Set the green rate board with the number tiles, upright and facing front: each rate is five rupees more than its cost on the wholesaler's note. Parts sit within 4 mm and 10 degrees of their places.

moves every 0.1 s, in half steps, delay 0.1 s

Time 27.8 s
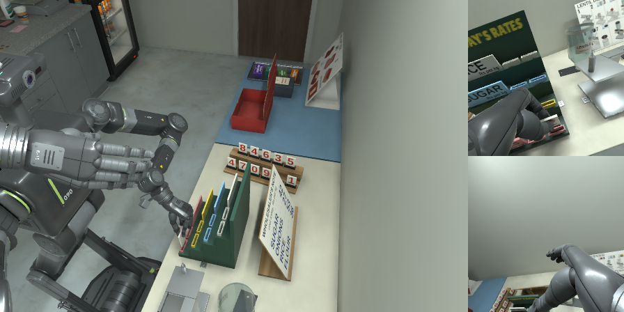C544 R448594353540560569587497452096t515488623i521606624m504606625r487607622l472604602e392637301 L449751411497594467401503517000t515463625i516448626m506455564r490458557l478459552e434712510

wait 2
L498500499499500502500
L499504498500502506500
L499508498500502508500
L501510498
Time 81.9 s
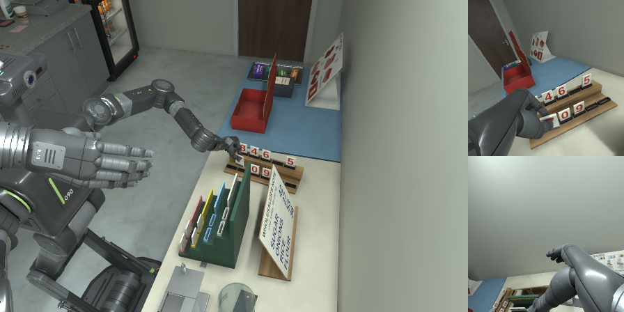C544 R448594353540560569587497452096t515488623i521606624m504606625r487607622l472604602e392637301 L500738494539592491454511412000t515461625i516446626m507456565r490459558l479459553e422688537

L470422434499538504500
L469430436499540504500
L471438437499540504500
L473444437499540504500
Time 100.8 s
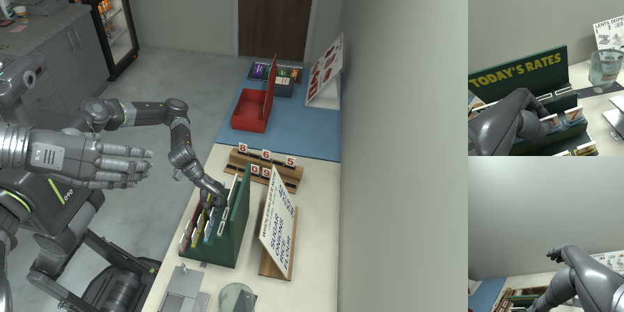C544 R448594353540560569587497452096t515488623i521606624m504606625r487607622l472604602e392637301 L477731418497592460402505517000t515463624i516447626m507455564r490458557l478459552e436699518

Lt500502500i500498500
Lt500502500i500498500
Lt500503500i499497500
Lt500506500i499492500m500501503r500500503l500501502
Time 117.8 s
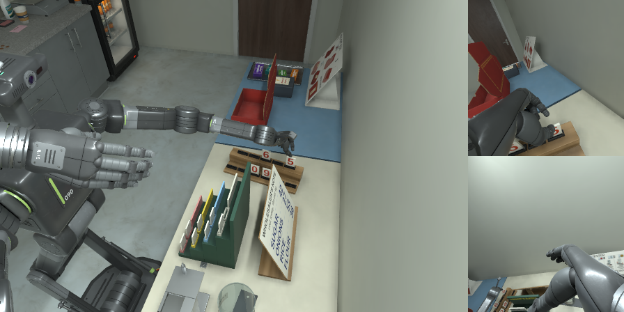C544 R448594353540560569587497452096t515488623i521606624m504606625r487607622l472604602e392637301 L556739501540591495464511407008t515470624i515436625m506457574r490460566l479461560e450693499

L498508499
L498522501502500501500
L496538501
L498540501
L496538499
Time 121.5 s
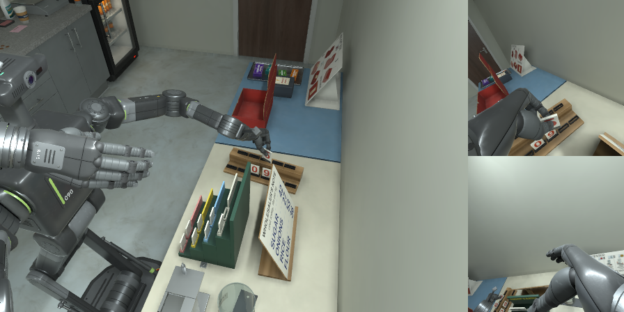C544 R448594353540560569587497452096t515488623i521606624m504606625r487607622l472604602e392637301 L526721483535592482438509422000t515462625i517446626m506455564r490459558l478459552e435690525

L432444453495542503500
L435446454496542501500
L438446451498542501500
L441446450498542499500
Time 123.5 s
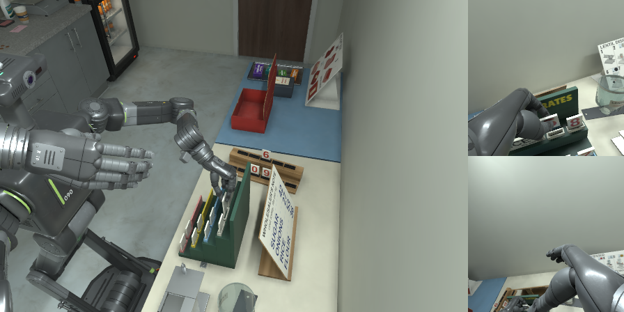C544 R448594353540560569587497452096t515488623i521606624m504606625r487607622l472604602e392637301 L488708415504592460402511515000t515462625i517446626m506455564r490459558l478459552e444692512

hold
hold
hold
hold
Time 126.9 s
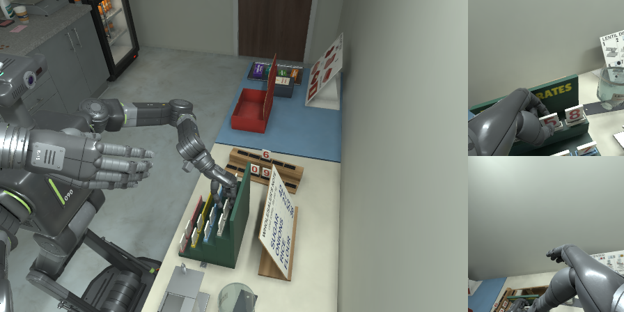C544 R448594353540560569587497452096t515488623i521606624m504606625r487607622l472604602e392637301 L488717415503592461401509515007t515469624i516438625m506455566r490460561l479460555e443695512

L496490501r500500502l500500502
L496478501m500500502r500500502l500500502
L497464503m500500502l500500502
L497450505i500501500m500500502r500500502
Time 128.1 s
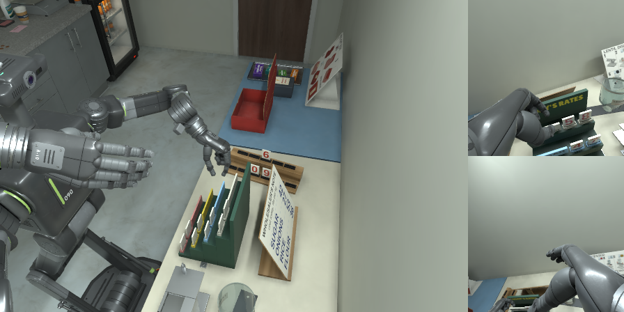C544 R448594353540560569587497452096t515488623i521606624m504606625r487607622l472604602e392637301 L483692431503592461401509514008t515470625i516437625m506457574r491460566l479461559e440683522

L490488522
hold
hold
L498498499
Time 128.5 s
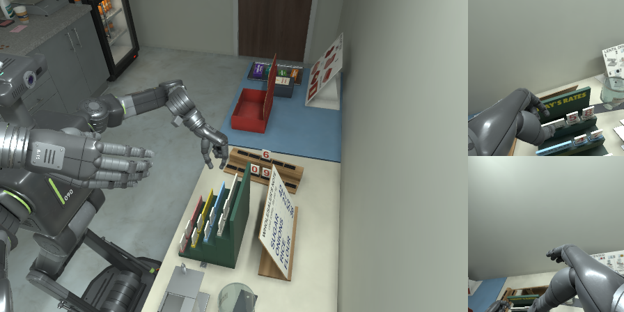C544 R448594353540560569587497452096t515488623i521606624m504606625r487607622l472604602e392637301 L482690435503592461401509515008t515470625i516437625m506457574r491460566l479461559e436681527

hold
hold
hold
hold
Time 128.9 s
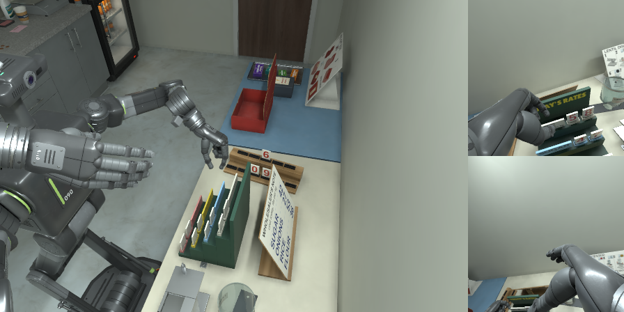C544 R448594353540560569587497452096t515488623i521606624m504606625r487607622l472604602e392637301 L482690435503592461401509515008t515470625i516437625m506457574r491460566l479461559e436681527

hold
hold
hold
hold
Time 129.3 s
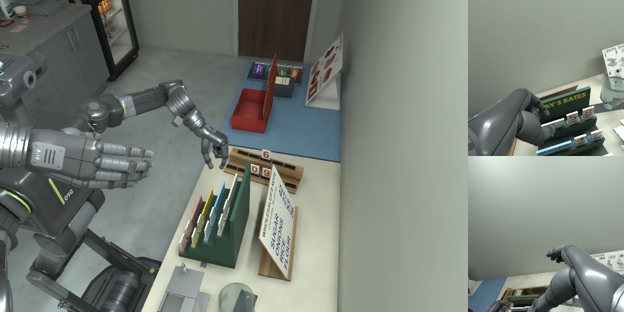C544 R448594353540560569587497452096t515488623i521606624m504606625r487607622l472604602e392637301 L482690435503592461401509515008t515470625i516437625m506457574r491460566l479461559e436681527

done
